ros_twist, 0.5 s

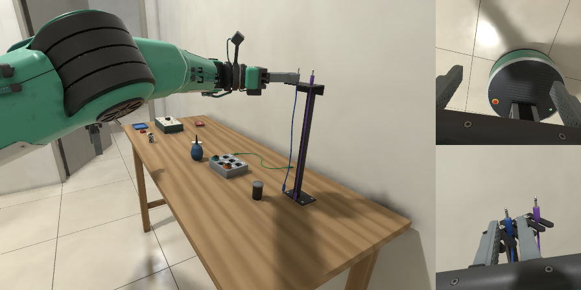R 894 -206 364, 83 -56 0, -56 -83 2, 22. L 455 211 130, 0 0 -100, 0 -100 0, 110. Camera 399 -635 427, 50 78 -37, 84 -53 1

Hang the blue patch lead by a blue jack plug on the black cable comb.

right_twist: {linear: {x: -0.140, y: 0.095, z: 0.025}, angular: {x: 0.00, y: 0.00, z: 0.00}}
right_gripper: {position: 0.022}
left_twist: {linear: {x: 0.000, y: 0.000, z: 0.000}, angular: {x: 0.00, y: 0.00, z: 0.00}}
left_gripper: {position: 0.110}
